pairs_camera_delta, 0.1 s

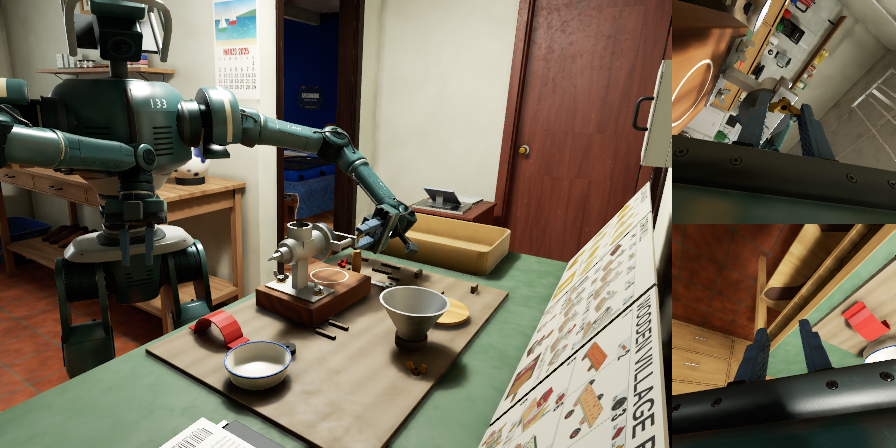R -403 72 909, 5 99 -9, 98 -3 22, 33. L 52 31 1015, -59 20 -79, 31 -84 -44, 33. Base. Camera 450, 3 -96 -27

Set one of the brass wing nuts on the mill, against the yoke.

L: position x=-1 y=+1 z=-2 rotation rx=+0.0 ry=+0.0 rz=+0.0 grip=-5 | base forward=+0 left=+0 turn_left=+0.0
